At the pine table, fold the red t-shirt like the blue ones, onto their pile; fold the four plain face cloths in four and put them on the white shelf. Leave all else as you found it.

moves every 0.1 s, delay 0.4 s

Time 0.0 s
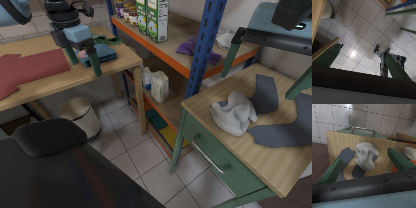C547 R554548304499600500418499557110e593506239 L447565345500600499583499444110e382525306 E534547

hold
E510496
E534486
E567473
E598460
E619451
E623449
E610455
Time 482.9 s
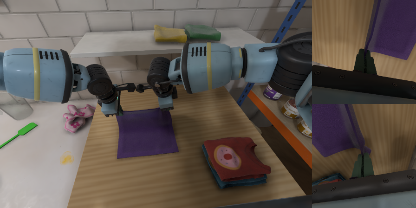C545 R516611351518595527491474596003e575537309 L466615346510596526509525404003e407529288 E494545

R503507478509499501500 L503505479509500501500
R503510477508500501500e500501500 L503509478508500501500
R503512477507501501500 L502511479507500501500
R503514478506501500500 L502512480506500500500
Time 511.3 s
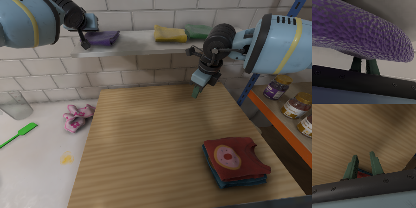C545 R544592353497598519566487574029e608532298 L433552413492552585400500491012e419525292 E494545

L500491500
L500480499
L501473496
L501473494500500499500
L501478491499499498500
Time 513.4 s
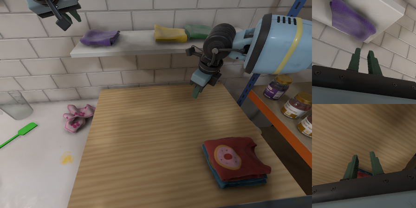C545 R544592353497598519566487574029e608531297 L435534381494562578404519477019e400504272 E494545

R497497494 L503505469496492492500e486501489
R498498495 L504506470496492491500
R498497495 L504506471496492491503
R498496495 L504506470496492491500
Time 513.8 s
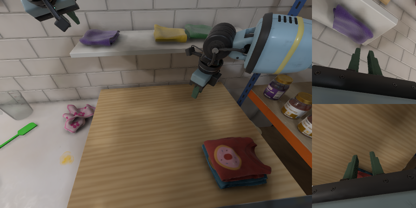C545 R544591352497598519566487574029e608531297 L436535374493565576407524471019e398503269 E494545

R498496495 L504507470496492491500
R497497494499500499500 L504508471495491490500e488507493
R497497494 L504508474495491490500
R497497494 L503509477495491490500
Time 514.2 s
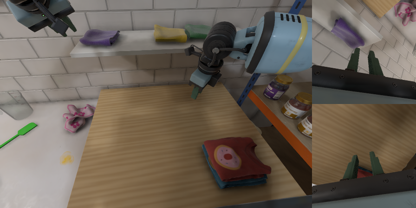C545 R542590349497598519566487574029e609530297 L437537361493570571415534458022e392503264 E494545

R497495493 L503508479496491489500
R497496493 L504510480496490488500
R497496493 L504510480496490487500
R496496493499500500500 L504511480496490487500
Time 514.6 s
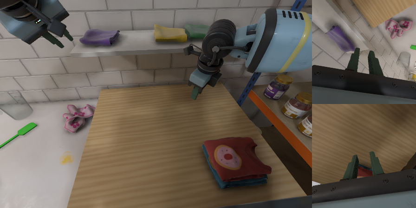C545 R541588347498598519565487575029e608529297 L439540349494575566428542445022e387505260 E494545

R496495493 L503511480496490487500
R496496493 L504512480496490486500e490506491
R497496492 L505513480496489486500e490506491
R497496492 L504513481496489486500e490507491
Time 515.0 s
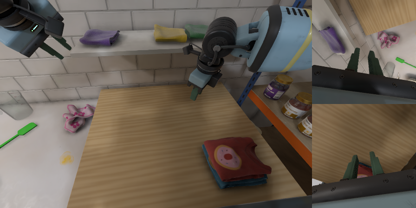C545 R540586343498598518565487575029e608528296 L441544340499579561445550433022e383507257 E494545

R497496492 L505513481496489485500e490508491
R496496492499500500500 L505514481496489485500e489509490
R496495492 L505514482495489486500
R496495492 L504515483495489486500
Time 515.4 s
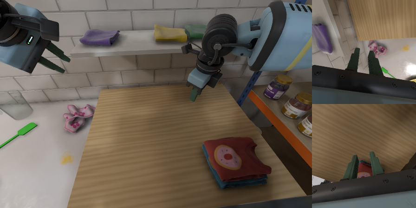C545 R538584341498598518565488575029e608527296 L442549332505582557465555424022e379510254 E494545

R496495492 L505515484496489485500
R496495492 L505515484496489485500
R496495492499500500500 L505515485496490486500
R496496493 L505515487496490487500
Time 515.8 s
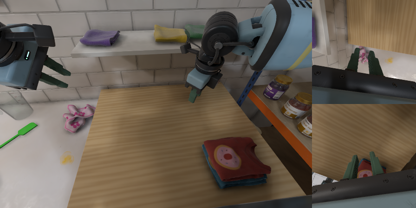C545 R537583337498599517565488575029e608526296 L444555324514584553491555417022e374514250 E494545

R497496493 L504515488496490487500
R497496493 L504515489496490487500
R497496493 L504515490497490487500
R497496493 L504515491497491487500e495509491
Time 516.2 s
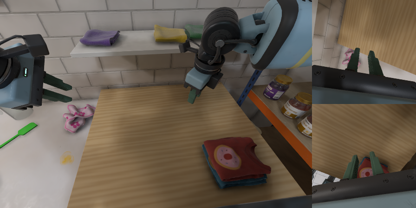C545 R535580334498599516566489575029e608525296 L446562317524582551519548414022e370520246 E494545

R497496493499500500500 L504514493497491488500e494510492
R497496494 L504513494497491489500e494512494
R497497494 L503514494496492489500e495512494
R497496494 L502513495497492489500
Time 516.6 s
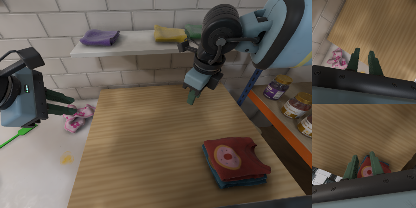C545 R534579331498599516566489575029e607523296 L448569312532580551541537417022e366526242 E494545

R497497494 L503514496497492490500
R497497495 L503513497497493490500
R498497495 L503513497497493490500
R498497495499500500500 L502513498497493491500
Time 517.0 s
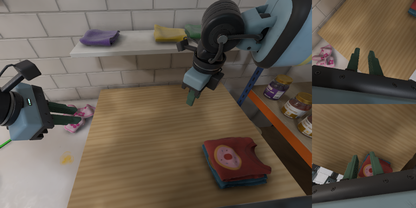C545 R532577327498599516565490575029e607522295 L449575309539576552557525422022e364530239 E494545

R498497495 L502513499498493491500
R498497496 L502513499498493491500
R498497496 L502512499498494492500
R498498497e498495499 L501507500498496495500
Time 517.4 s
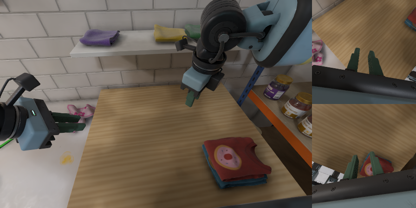C545 R531575325498599515565490575029e606521295 L451581308544572554569512428022e362535237 E494545

hold
hold
hold
B496501500
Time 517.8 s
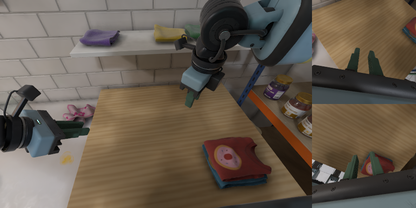C545 R530574324498599515565490575029e606520295 L451586308547569556575502434022e361539236 E494545

B484502501
L500499498 B469504502
L500498495501500500500 B455506502
B448507502
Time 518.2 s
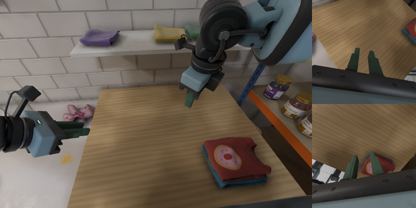C545 R530574323498599515565490575029e605519295 L451586308547568556576500435022e361539236 E494545

R500499497 B447507502
B453506502
B464505502
B480503501
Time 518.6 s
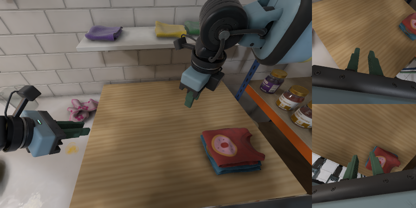C545 R530574323498599515565490575029e605519298 L451586308547568556576500435022e361539239 E494545

B492501498
B493503488
L501501503 B485507474
B474512459
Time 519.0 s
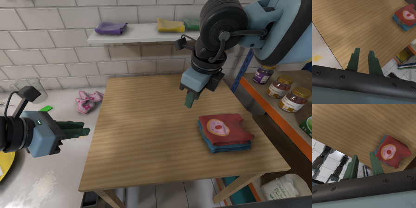C544 R530574324498599515565490575029e606520297 L451586308547568556576500435022e361540238 E494545

B464516447
B457520437
B454522431
B453523428
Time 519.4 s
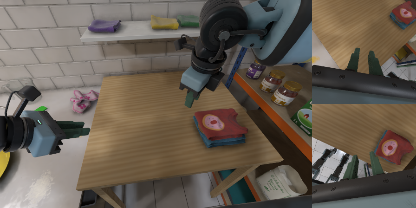C545 R530575323498599514565491575029e604519296 L451586308547569555576500435022e361539233 E494545

B453522428
B455521431
B459519438
B466516448
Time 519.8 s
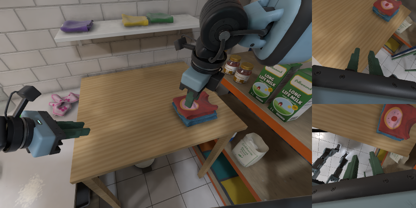C545 R530574323498599515565490575029e604520300 L452586308547568556576500435022e361539235 E494545

B474512460
B483508473
B492504487
B499498492
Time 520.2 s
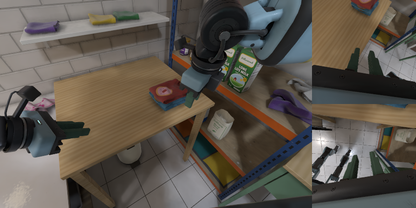C545 R530574323498599515565490575029e604520300 L451586308547568556576500435022e361540236 E494545

B501492486
B501485472
B501479460
B501474449
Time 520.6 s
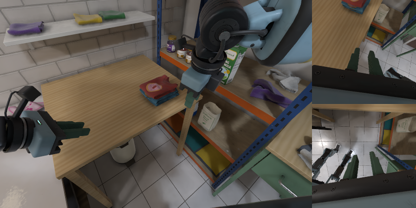C545 R530574323498599515565490575029e606520296 L452586308547568556576500435022e361540236 E494545

B501470440
B501468435
B501466432
B501466431
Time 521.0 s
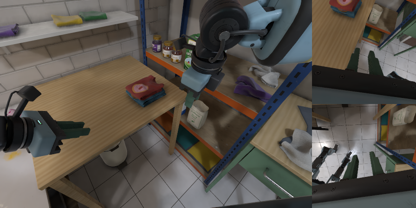C545 R530574323498599515565490575029e603519297 L452586308547568556576500435022e360540233 E494545

B501467433
B501469437
B501472444
B501476453
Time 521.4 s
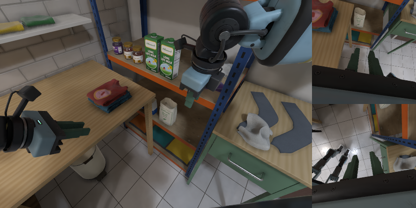C545 R530574323498599515565490575029e602519297 L452586308547568556576500435022e359539232 E494545

B502481463
B501488475
B500495488
hold
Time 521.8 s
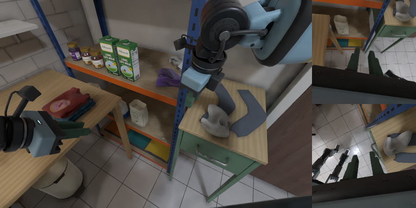C545 R530574323498599515565490575029e602520296 L451586308547568556576500435022e359539233 E494545

hold
hold
hold
hold
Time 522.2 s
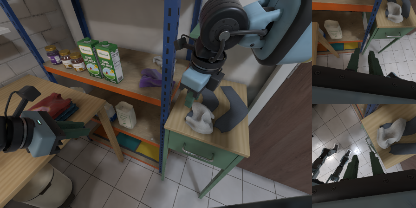C545 R530574323498599515565490575029e605520295 L451586308547568556576500435022e361539236 E494545

hold
hold
E496500
E477496
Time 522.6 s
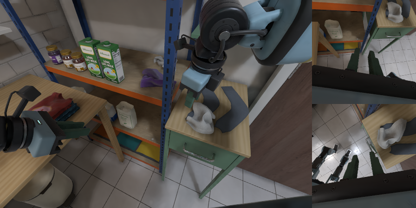C545 R530574323498599515565490575029e605520295 L452586308547568556576500435022e361539236 E494545

E450492
E428488
E426488
E447491
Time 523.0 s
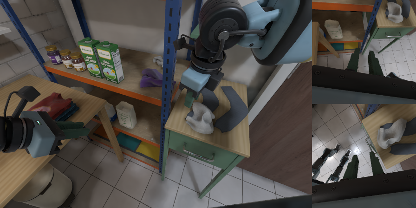C545 R529574324498599515565490576029e605520296 L451586307547568556577500436022e361539235 E494545

hold
hold
hold
hold
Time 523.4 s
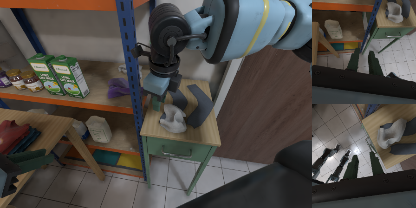C542 R502575327494599514542490590029e583521321 L431587290530568567591500460022e365540195 E478542

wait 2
R503508504499499502504
R506516509498499503507
R507520512497499504500
R507520512498499504504
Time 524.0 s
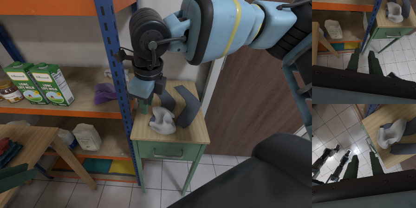C541 R496575326493599513536490593029e577521325 L428587285525568569594500465022e367541187 E474541

R507522513498499504500
R506524514497498505503
R505525516497498506500
R505527518497498506504
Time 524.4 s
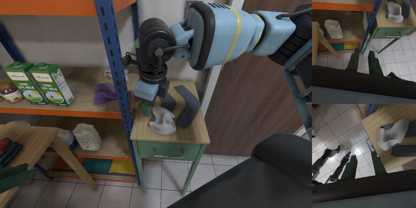C541 R498580329490599511535493593036e581525326 L428587285525568569594500465022e367541187 E474541

R504528519497498505500
R502528520497499504500e507514500
R501528520498499503500
R501527520
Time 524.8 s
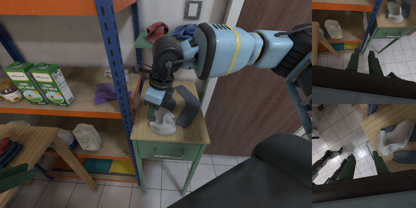C541 R501591336482598506533500594043e588534327 L428587285525568569594500465022e367541187 E474541

R501526519
R500523519
R500521518
R500520517
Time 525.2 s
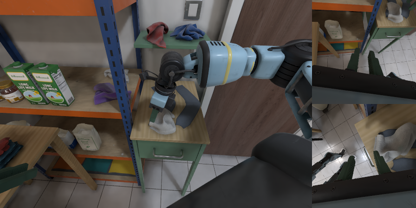C541 R502604344475597502531506595047e590541327 L427587285525568569594500465022e367541187 E474541

R500518515
R500516513
R499510508
hold
